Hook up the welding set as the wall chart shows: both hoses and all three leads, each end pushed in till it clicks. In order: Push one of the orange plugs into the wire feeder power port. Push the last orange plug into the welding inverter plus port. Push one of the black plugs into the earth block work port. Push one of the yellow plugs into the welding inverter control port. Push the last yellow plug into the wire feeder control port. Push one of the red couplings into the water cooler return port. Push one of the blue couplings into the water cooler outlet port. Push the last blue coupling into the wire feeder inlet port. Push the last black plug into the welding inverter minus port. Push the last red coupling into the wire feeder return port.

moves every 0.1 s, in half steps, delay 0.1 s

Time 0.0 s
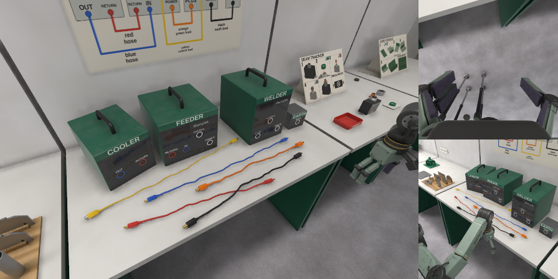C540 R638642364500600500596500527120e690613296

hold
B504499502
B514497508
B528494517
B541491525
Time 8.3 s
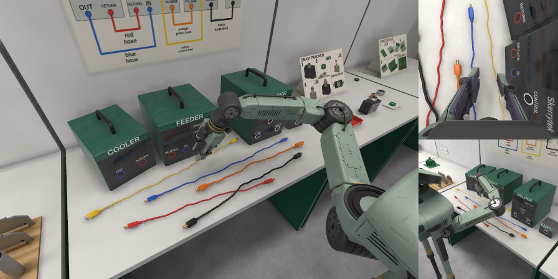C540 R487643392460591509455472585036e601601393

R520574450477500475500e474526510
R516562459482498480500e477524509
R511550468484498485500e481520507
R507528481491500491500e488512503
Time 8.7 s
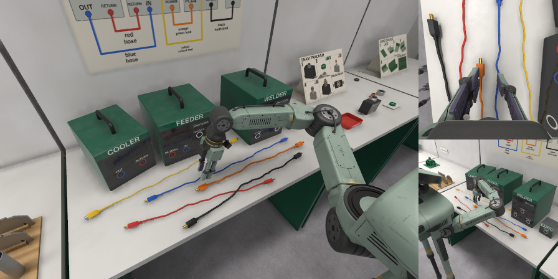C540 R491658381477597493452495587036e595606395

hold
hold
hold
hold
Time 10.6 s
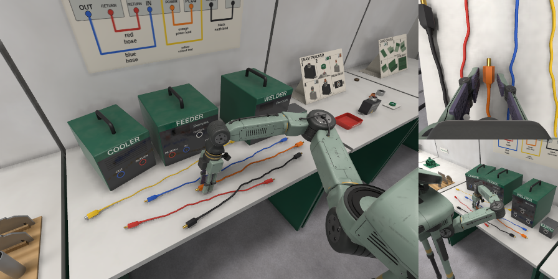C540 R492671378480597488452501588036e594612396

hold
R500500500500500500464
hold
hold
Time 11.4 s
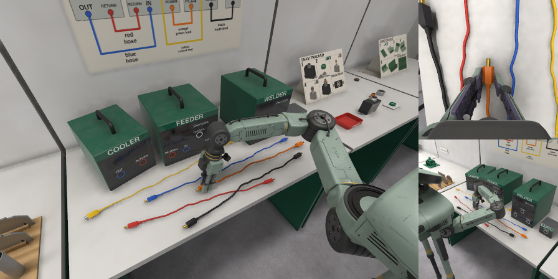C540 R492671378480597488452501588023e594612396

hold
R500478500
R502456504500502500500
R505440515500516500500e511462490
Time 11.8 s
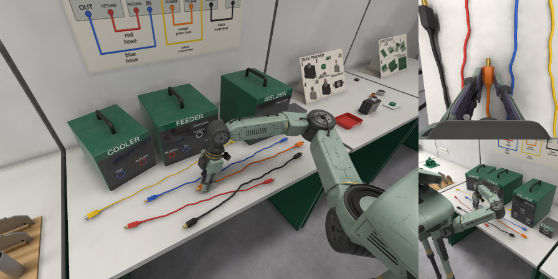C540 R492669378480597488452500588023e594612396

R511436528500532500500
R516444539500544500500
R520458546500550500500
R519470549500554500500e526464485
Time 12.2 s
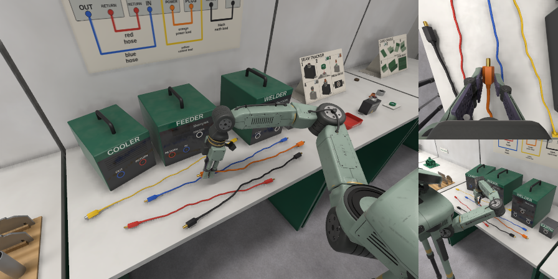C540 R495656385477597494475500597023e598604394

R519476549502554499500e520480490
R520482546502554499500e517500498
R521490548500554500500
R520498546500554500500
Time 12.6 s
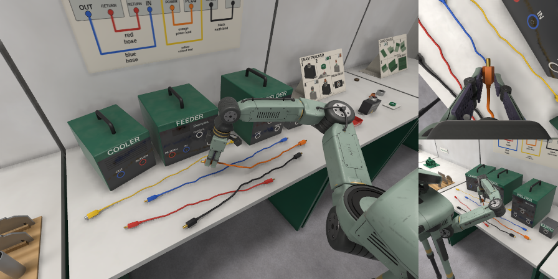C540 R499652395477597503514500599023e603601392

R522504545502554499500e512510501
R522510545502554499500
R522518545500554500500
R522522545500556500500
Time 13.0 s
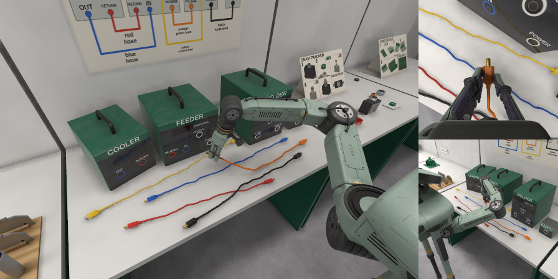C540 R504653404480597512552500586023e606602392

R519526544500554500500
R514530549500552500500e495492498
R508528549500544500500
R498518547502530499500
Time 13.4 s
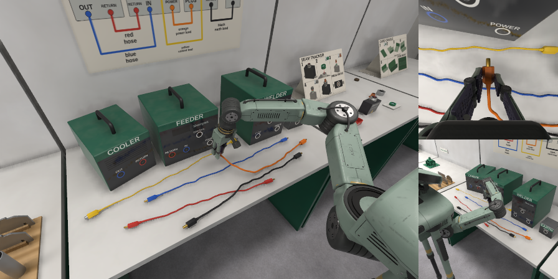C540 R507659414486597518580500560023e606601392

R489510543502518499500
R488504535500508500500
R487502524
R493500512
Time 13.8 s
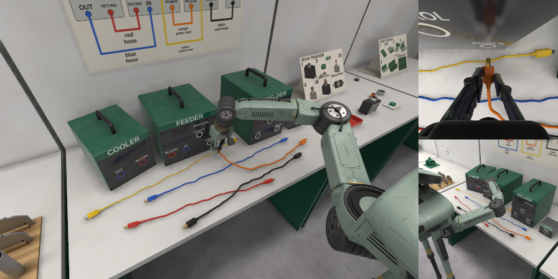C540 R506661422489597520586500550023e602602393

hold
R500500500
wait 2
R497500504500502500500
R495502507
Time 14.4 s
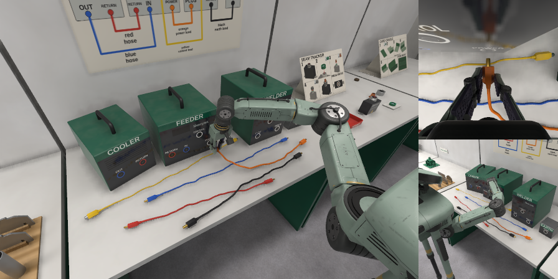C540 R505661424489597520586500550023e601603393

R494502510
R494500512
R494498512
R494500510
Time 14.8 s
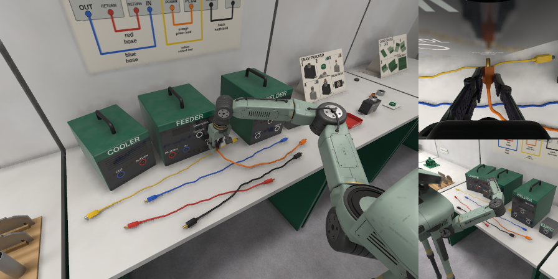C540 R504661426489597520587500550023e599604394

R494500510
R494500510
R494498510e491494500
R494500512
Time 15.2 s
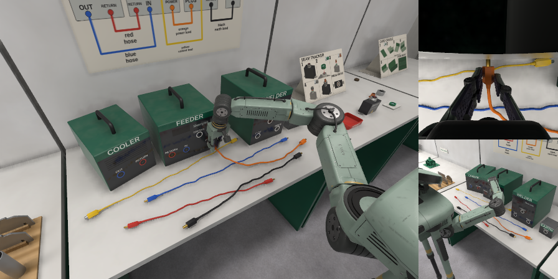C540 R502661428489597520587500550023e597604394

R493500512
R493500512
R494500512
R494500512
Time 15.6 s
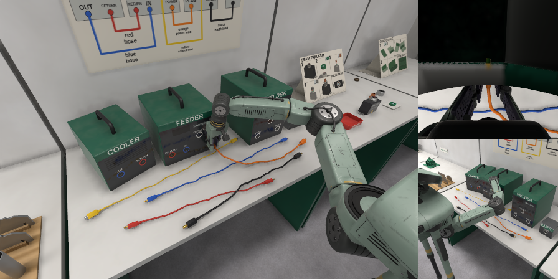C540 R502661429489598519587500550023e596604394

R493500512
R492500515
R493500517
R494500514
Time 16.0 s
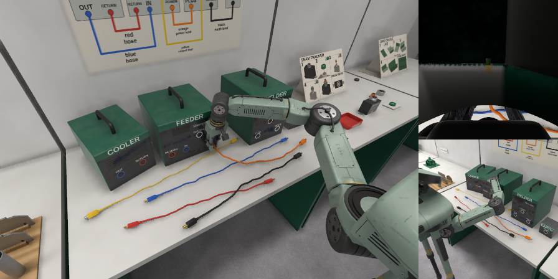C540 R501661430489598519587500550023e594604394

R492500515
R501500502501500502500
R501500502503502501500
hold
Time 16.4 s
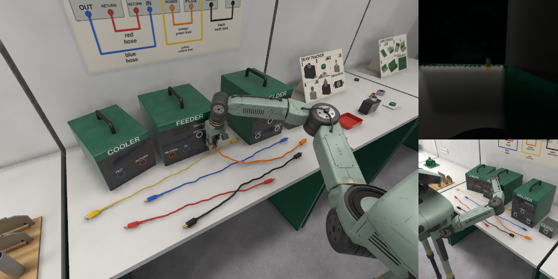C540 R501661430489598518587500550023e594605395

hold
hold
hold
R503498501503500501500
R504498498
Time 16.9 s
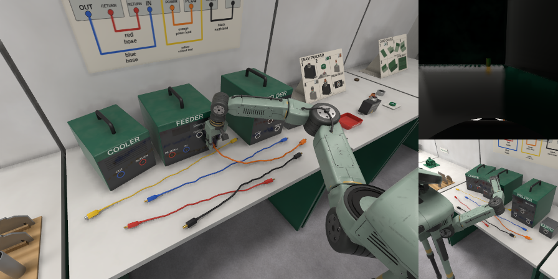C540 R501661430489598519587500549023e594604395

hold
hold
R500498500500500500500
hold
hold
hold
R502500499500500500515
R502500499500500500513
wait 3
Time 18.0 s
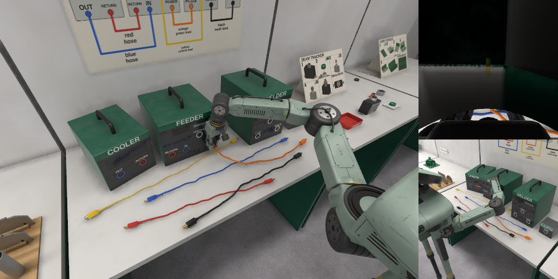C540 R501661430489597520587500550023e595604395

hold
hold
hold
R500498500
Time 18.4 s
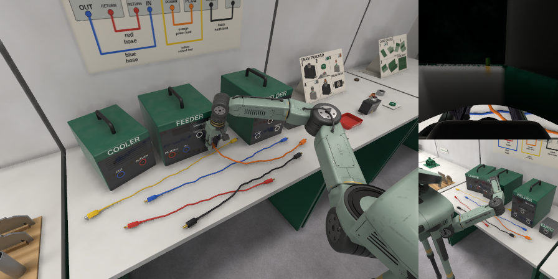C540 R501661430489597520587500550036e595604394

R503480496500502500500
R507460492
R520442486500504500500
R535434485500510500500e530484492
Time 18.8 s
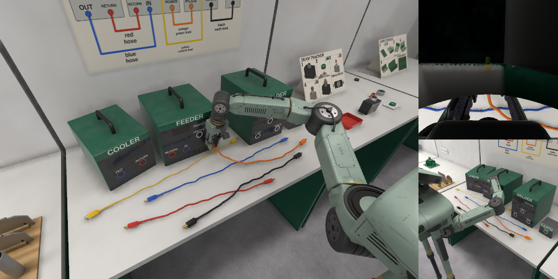C540 R502658429489597520587500549036e596603394

R568442489500520500500e553490490
R600456496500532500500e580486482
R623472501500540500500e595480472
R633484505497544499500e599482466
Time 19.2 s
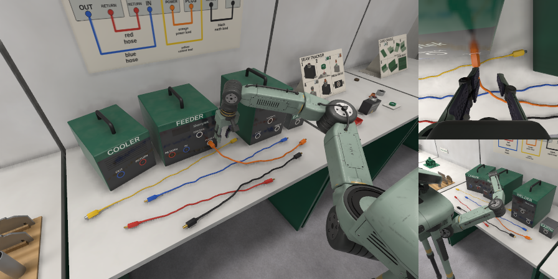C540 R515646427491597522593500537036e607599391

R632494507497544499500e596488460
R632498512497544499500e590492457
R634500516499546498500e587494454
R633502518499546498500e578496454
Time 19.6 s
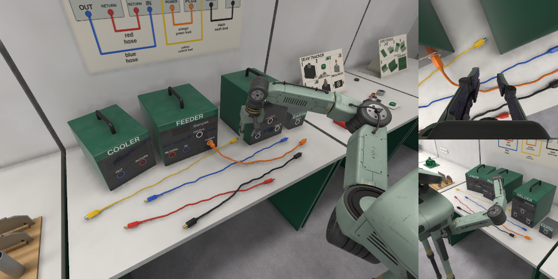C540 R546643429499597523600501502036e632596380

R631506524499546498500e572498452
R628508527500544500500e562502454
R626510531499544498500e554502456
R629514533499546498500e549506459
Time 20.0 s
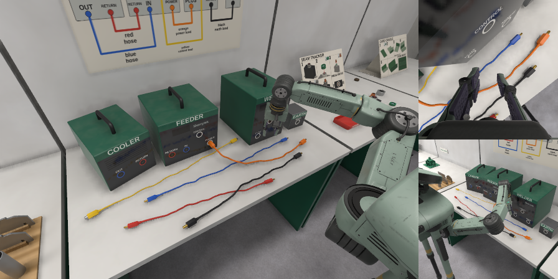C540 R570644433505597523597501474036e643596373

R623518534500546500500e541508465
R626524537500546500500e536512469
R622530537499544498500e529514477
R615538536499542498500e522518485
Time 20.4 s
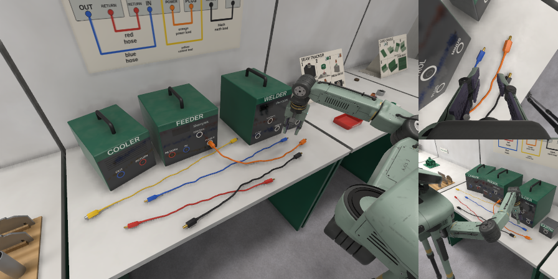C540 R596648440512597519582501443036e652598365

R584540526500532500500e517520490
R550540516502518499500e512518497
R520534508502508499500
R506528504
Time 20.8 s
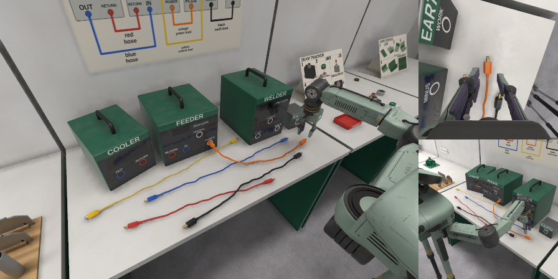C540 R616657446516598515567500425036e657603362

R502518499
hold
hold
hold
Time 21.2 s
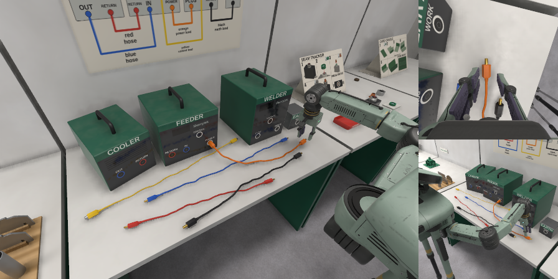C540 R616660446517597515566500425036e657605362

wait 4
R497514504
R496528506499500498500
R497540508
R498540505
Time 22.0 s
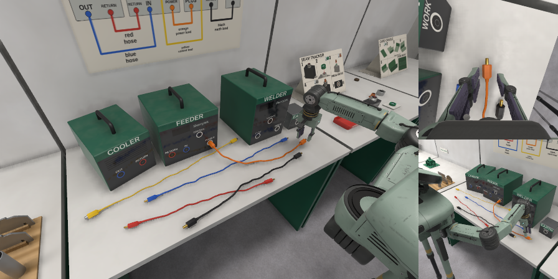C540 R616663446517597515566500425036e657606363

R500534500e503512501
R500526500e504506498
R500518500
R500512500
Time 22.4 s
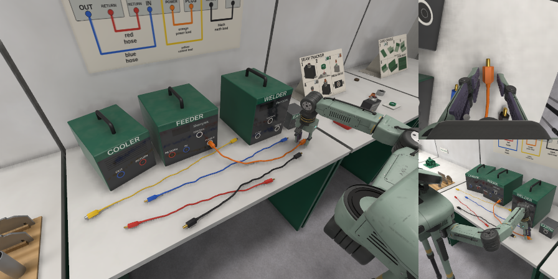C540 R615670447518597515566500425036e657609364

hold
R500502500500500500464
hold
hold
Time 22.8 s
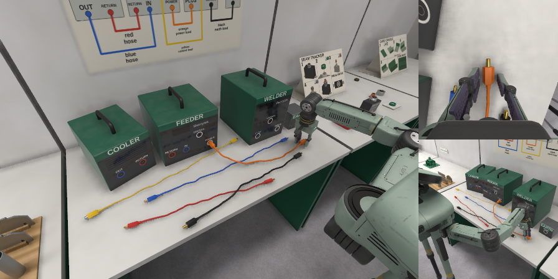C540 R615671447517597515566500425035e657610364

hold
hold
hold
hold
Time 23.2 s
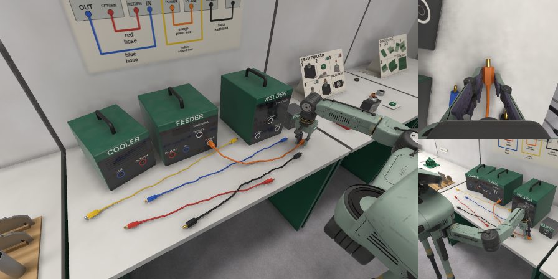C540 R615671447517597515566500425023e657610364

hold
R501484497
R498464496500496500500
R486442494500486500500
R471434490500476500500e495468494
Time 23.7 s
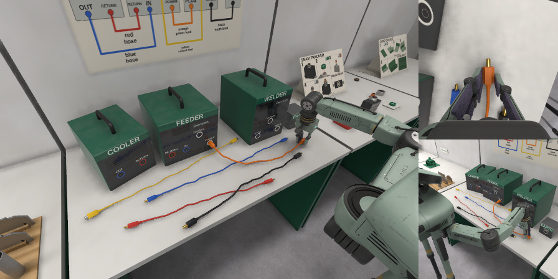C540 R615668447517597515567500426023e657608364

R456438483500464500500e495470494
R447448477500454500500e497478495
R441462475498450501500e498490496
R440472476498450501500e498494501
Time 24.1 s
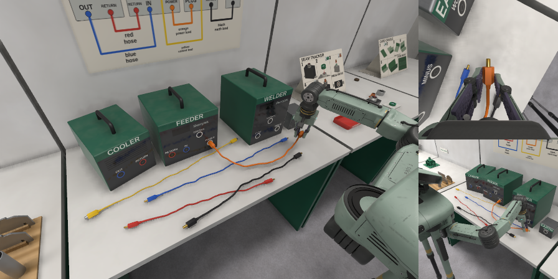C540 R607656443513597519583500444023e657603362

R439482474498450501500e497500504
R439490474500450500500e498506505
R440500476500450500500e499512507
R439508474498448501500e499518512
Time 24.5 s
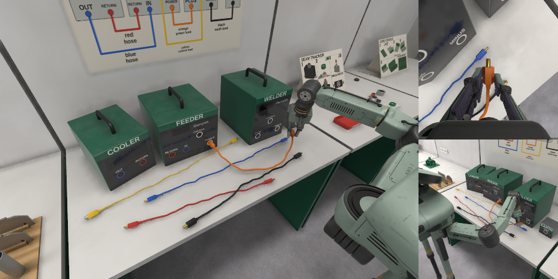C540 R594651438506597522597500477023e656602363

R439516474498448501500e497520512
R440524476499448503500e496524515
R440530478501450502500
R439534480500452500500
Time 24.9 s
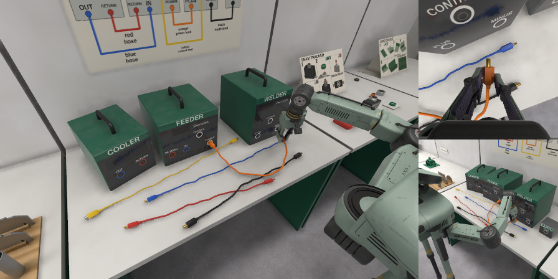C540 R582654433497597522599500515023e655606365

R444532489500458500500
R452526501498466501500
R462516514500478500500
R471508523500490500500
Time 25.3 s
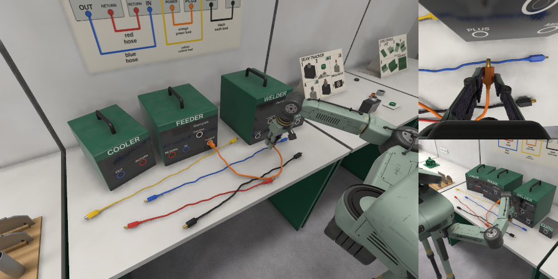C540 R570661431490597520590500545023e652612371

R481502525e480498518
R488500521e486496511
R493498512e494496505
R497500504
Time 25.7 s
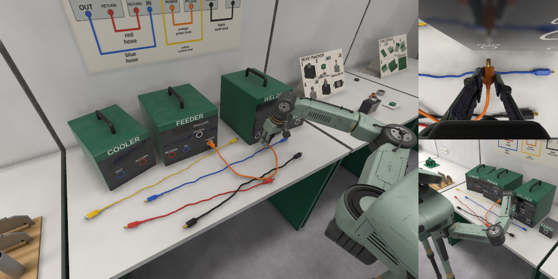C540 R565662435489598519587500549023e647613375

hold
hold
R499498503
R499498507501500502500
R496498511
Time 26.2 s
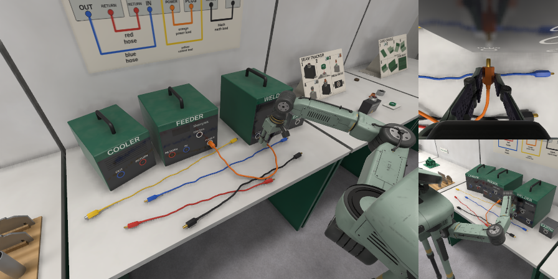C540 R565662436489597520588500548023e647613375

R496500511
R494500510
R494500510
R494498510
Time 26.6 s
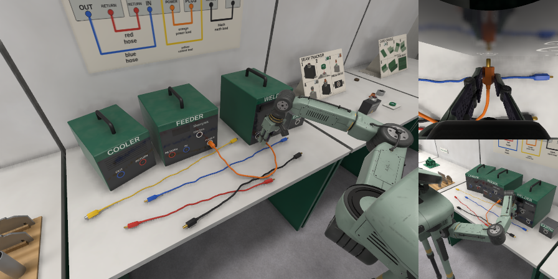C540 R564662438488597520587501548023e645613377

R494500510
R494500510
R494500510
R493502512
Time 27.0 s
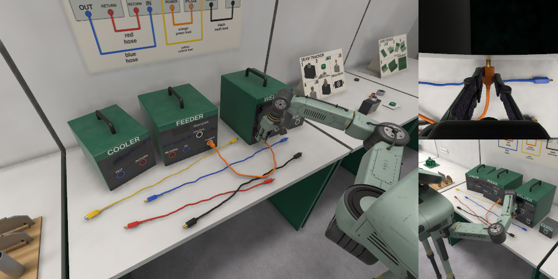C540 R563661440488597520588500548023e644613378

R493502512
R493502512
R493502512
R494502514
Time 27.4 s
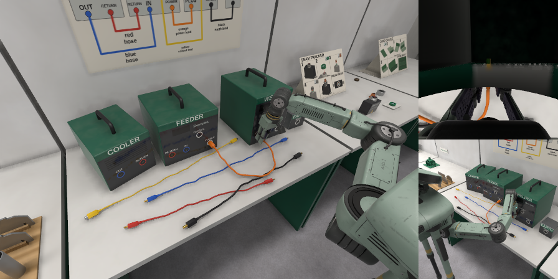C540 R562661442489597519588500548023e642613380

R492502515
R492502515
R494502514
R492502515
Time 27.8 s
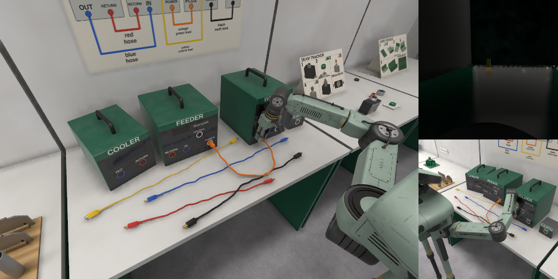C540 R561661443489598519587500548023e641614380

R498502501500500500500
R498502501503500501500
hold
hold
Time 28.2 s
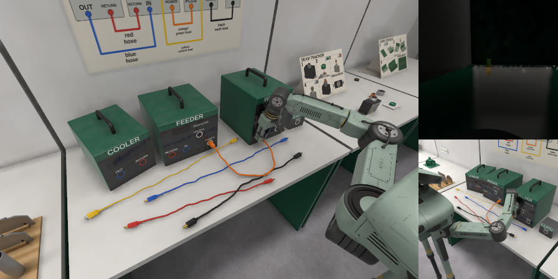C540 R561661443489598519587500548023e641614380

hold
hold
R500500500503500501500
R501500497
hold
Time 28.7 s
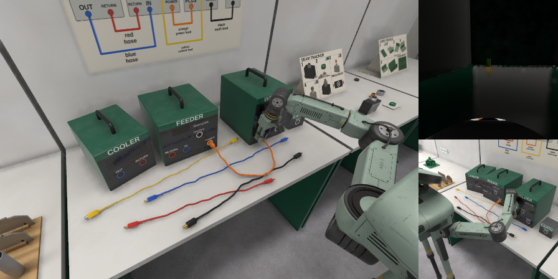C540 R561662443489597520587500548023e642614380

hold
R501500497500500500515
R501500497500500500513
hold
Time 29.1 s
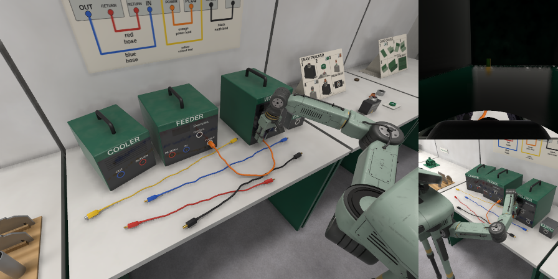C540 R561662443489597520587500548026e642614380

hold
hold
hold
R502490499
R502472495
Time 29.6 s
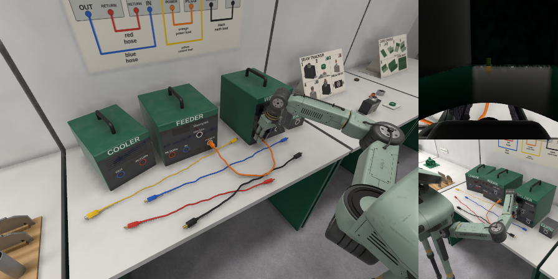C540 R561662443489597520588500548036e642614380

R510448489500506500500
R519430480500512500500e511460481
R530432475500524500500e517456474
R541456474500538500500e521462470
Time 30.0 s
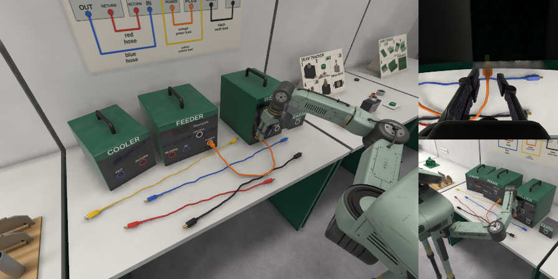C540 R563652440490597521589500545036e643609377

R546482476498548501500e524472471
R549496477498552501500e524478471
R547500477498552501500e522480472
R545504478499552498500
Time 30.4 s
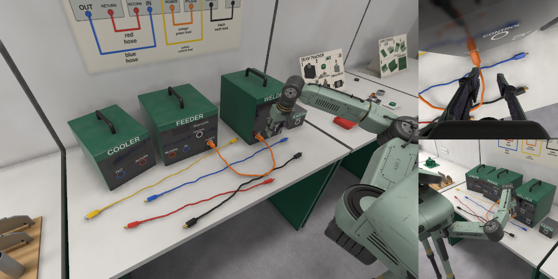C540 R572646435496597523599500514036e648603371

R545508478499554498500
R545510478500552500500
R545510478498550501500e517486474
R545510478498552501500e514482473
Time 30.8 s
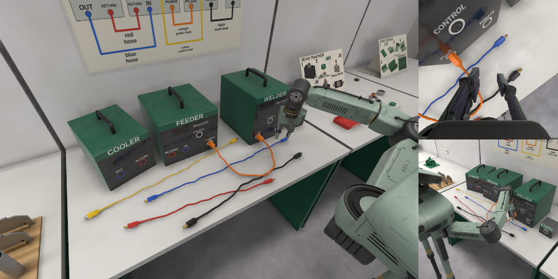C540 R582647430505597523597500476036e652600365

R545512478500552500500e513484476
R545514478499552498500e514488478
R543518479499550498500e512490479
R543522479498550501500e514492478
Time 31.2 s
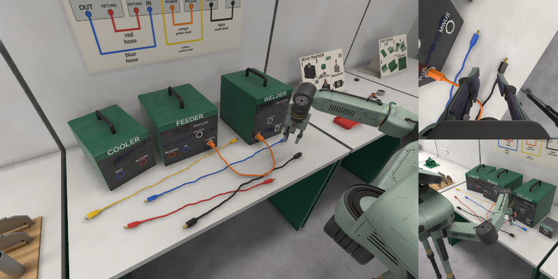C540 R591650426513597519581500442036e656597360

R538526482498544501500
R527532487500532500500
R514536493500518500500
R507534497
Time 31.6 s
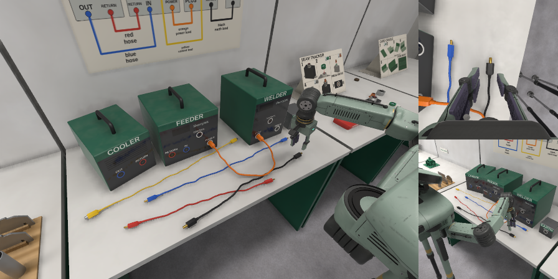C540 R599655422518597514560500420036e658596356

R502524499500502500500
hold
R500502500
hold
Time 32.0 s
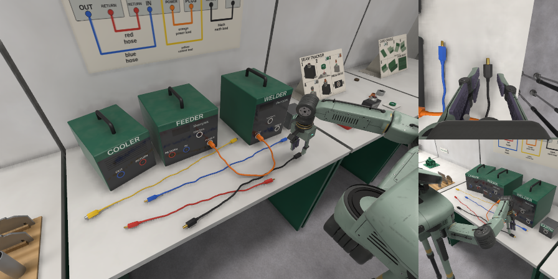C540 R600661421518597513556500417036e659598356

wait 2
R501512502
R502526504499498498500
R502538504
R501540502e501512506
